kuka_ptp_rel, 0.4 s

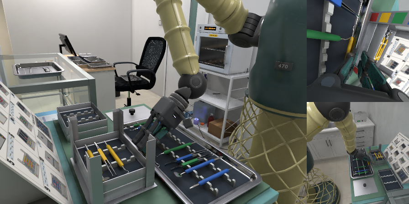R joints 125 19 25 124 -145 -56 51, 761 -170 49, 73 -15 -67, 66 -14 74, 12. Torso joints 660. Camera 1109 223 375, -66 -67 -35, -72 69 3

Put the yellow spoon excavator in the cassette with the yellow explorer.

PTP_REL {A1 -0.75, A2 0.00, A3 -0.07, A4 -0.28, A5 -0.59, A6 -0.21, A7 0.33}
